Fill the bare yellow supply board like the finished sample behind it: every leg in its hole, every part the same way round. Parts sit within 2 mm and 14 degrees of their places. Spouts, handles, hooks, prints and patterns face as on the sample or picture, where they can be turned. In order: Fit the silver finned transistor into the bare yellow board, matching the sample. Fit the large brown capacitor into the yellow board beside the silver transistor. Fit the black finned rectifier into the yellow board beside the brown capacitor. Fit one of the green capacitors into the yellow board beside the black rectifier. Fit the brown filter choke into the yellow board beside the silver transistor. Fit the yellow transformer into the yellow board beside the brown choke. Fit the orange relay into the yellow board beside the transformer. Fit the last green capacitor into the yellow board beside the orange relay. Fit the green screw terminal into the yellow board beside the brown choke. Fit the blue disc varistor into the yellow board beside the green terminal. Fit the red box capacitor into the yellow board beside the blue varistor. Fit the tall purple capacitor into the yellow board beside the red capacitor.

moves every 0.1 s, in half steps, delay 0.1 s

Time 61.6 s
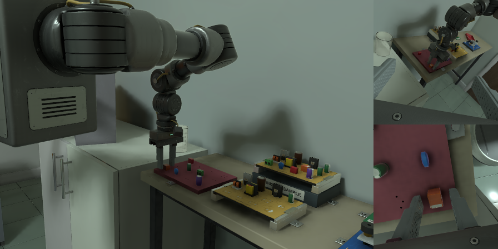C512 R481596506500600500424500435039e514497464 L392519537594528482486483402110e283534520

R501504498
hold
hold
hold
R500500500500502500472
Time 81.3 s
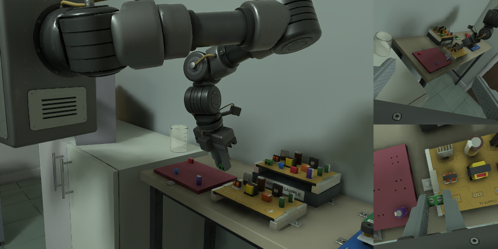C512 R525579459533590528564501424021e547485415 L393518537594528481486483403110e283534520

R511554478
R503540495
R500522500
hold
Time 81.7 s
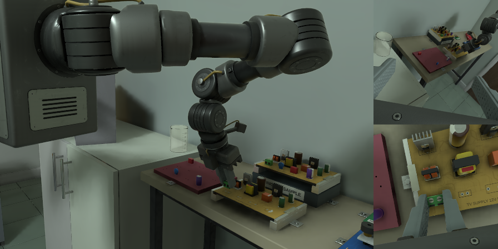C512 R527589454533590528564500423021e550495407 L393519537594528482486483402110e283534520

hold
hold
hold
R499502502
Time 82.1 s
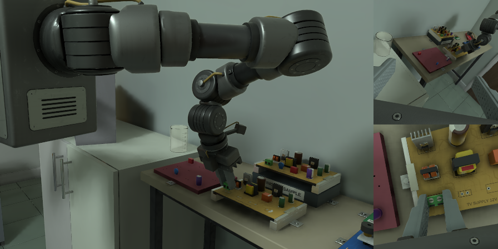C512 R527589454533590528564500423021e550496406 L393518537594528482486483402110e283534520

R499504502
R500506500
R500508500
R500510500
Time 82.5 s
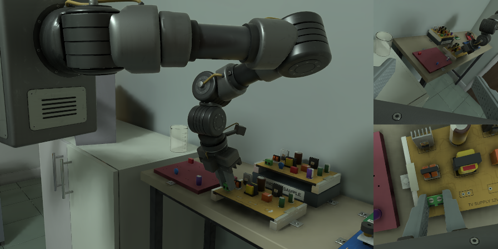C512 R527590454533590528564500424021e550496407 L392519537594528482486483402110e283534520

R500510500
hold
hold
R500502500500500500510
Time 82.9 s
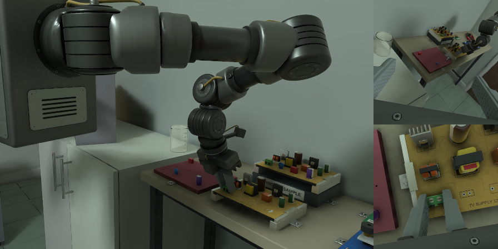C512 R527592454533590528564500423021e550498406 L393519537594528482486483402110e283534520

R500502500500500500507
hold
hold
hold
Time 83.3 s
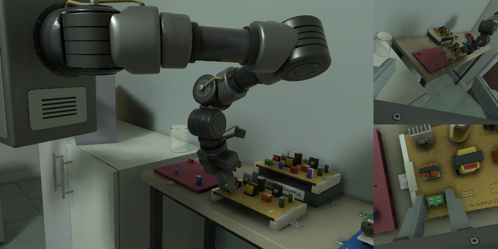C512 R527592454533590528564500423028e550498407 L393519537594528482486483402110e283534520

hold
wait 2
R501482498
R499462502e498462508
R487446513
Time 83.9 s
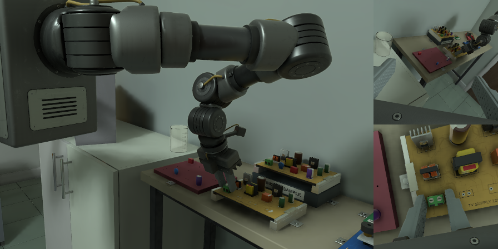C512 R527590454533590528564500423028e550497406 L393519537594528482486483402110e283534520

R471440532
R447452563
R425470588497500501500e431438653
R415486601e411444661
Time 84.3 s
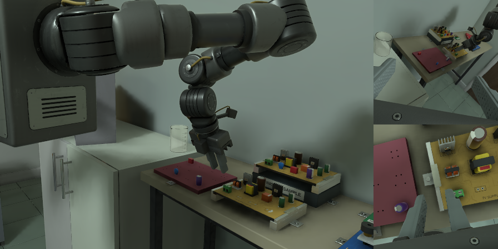C512 R519579463533590528565501424028e546486419 L393518536594528482486483402110e283534519

R414494602
R410502601
R413512595
R425528584
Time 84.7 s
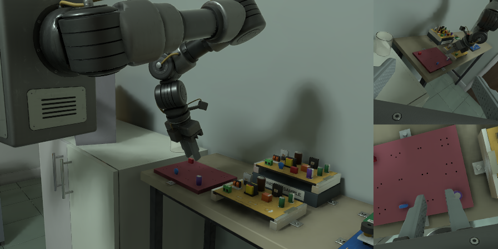C512 R501579484533590527564500423028e527479449 L392519537594528482486483402110e283534520

R441540569
R464552540e463544540
R488554514e484542519
R501550498
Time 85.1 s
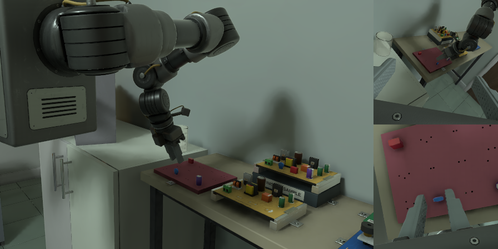C512 R491587496533591527564499423028e514487463 L392519537594528482486483402110e283534520

R504540497
R503528499
R500520500
R498512499
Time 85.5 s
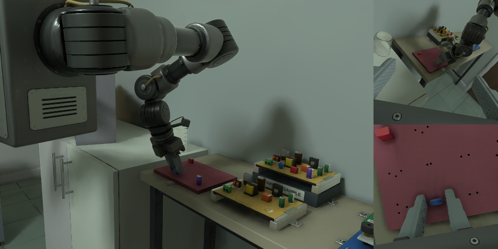C512 R491595496533591527564500424028e514494464 L393518537594528482486483402110e283534520

R500504500
hold
hold
hold
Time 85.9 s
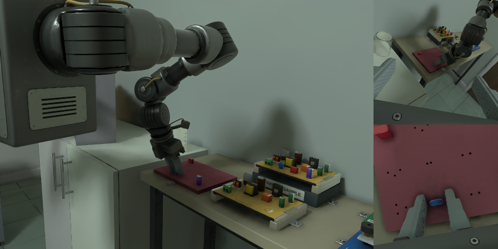C512 R491596496533590527564500424028e514495464 L392519537594528482486483402110e283534520

R500500500499500502484
hold
R500500500500500500500
hold
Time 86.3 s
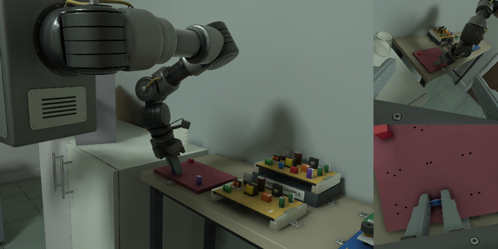C512 R491596496532591527564500424016e514495463 L392519537594528482486483402110e283534520

hold
R500500500500500500495
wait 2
R501482498
R501462498
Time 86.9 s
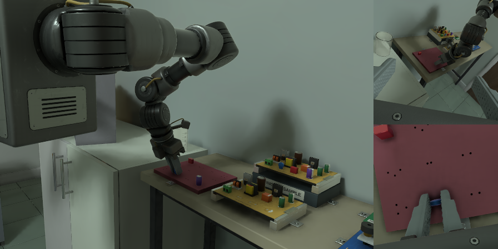C512 R491596496532591527564500424016e514495464 L393519537594528482486483402110e283534520

R500438500
R504424493e501426489
R527426469e514410471
R555440438e541420444
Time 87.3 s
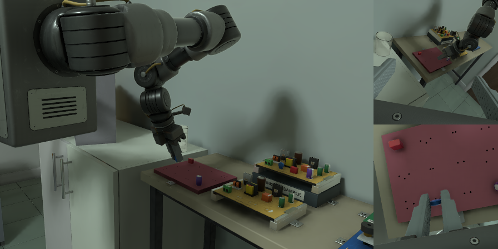C512 R491585496532591527564500424016e515485462 L393519537594528482486483403110e283534520

R576462413e571452419
R586480402e587480400
R590492399e592506387
R586498402
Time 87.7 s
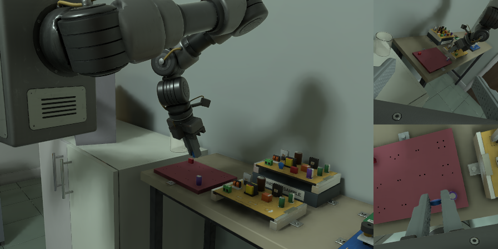C512 R507576477532591528565501424016e527474447 L393518537594528482486483402110e283534520

R584504401
R583508405
R582516407
R576528415
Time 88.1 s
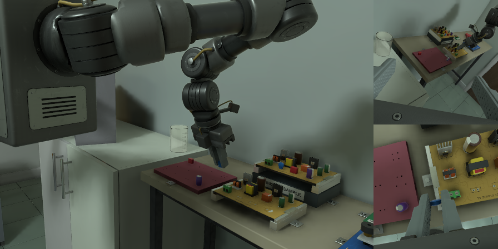C512 R524577458532591527565500424016e545478417 L392519537594528482486483403110e283534520

R556544436e527572368
R531556464e513574419
R513552487e506558465
R503540499
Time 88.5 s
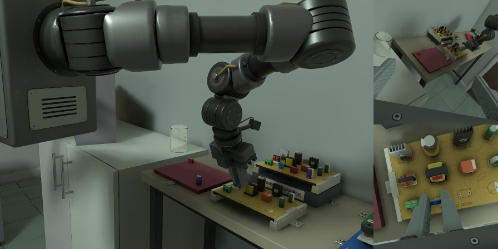C512 R534586446532591527564500424016e551491391 L393518536594528482486483402110e283534519

R499522502
hold
hold
hold
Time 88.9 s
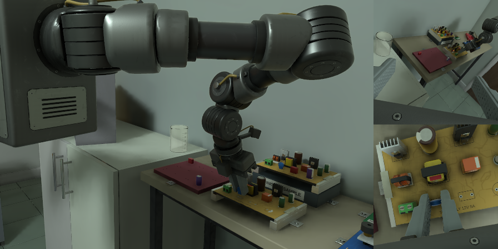C512 R535590446532591527565500424016e551496389 L392519537594528482486483403110e283534520

hold
R498502499
R498504499
R498506499
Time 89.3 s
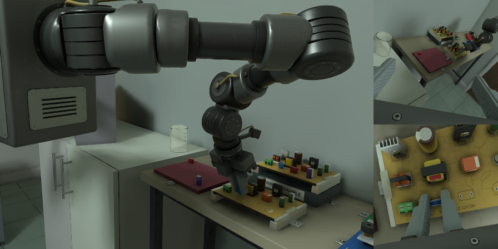C512 R535590446532591527564500424016e551496389 L393519537594528482486483402110e283534520

R500506500
R500508500
R500510500
hold
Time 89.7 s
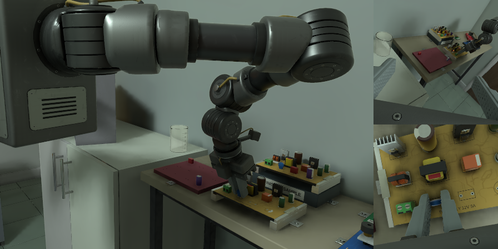C512 R534592446532591527564500424016e551497389 L393519537594528482486483402110e283534520

R500502500
hold
hold
R500502500500500500510
R500502500500500500507
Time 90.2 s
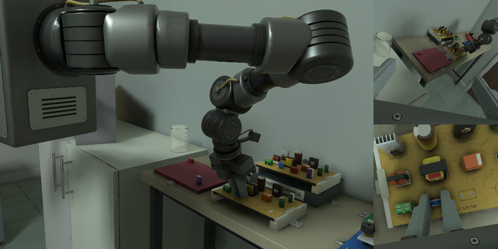C512 R534592446532591527564500424016e551498389 L393519537594528482486483402110e283534520

hold
hold
hold
R500498500
hold
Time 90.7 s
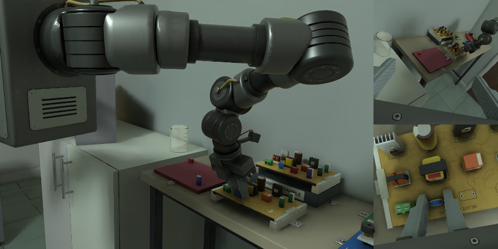C512 R534593446532591527564500424023e551498389 L393519537594528482486483402110e283534520

hold
hold
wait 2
R500482500500500500504
R499462502
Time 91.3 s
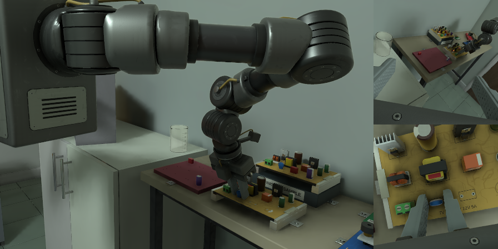C512 R534592446532591527564500424023e551498389 L393519537594528482486483402110e283534520

R495442515
R485436535
R471446573e485442607
R459462605
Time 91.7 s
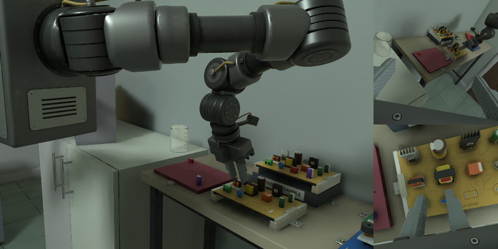C512 R532581451532591528565501424027e551491393 L393518536594528482486483402110e283534520

R453478622
R450486625501500498500
R450492625
R451496623e439494619
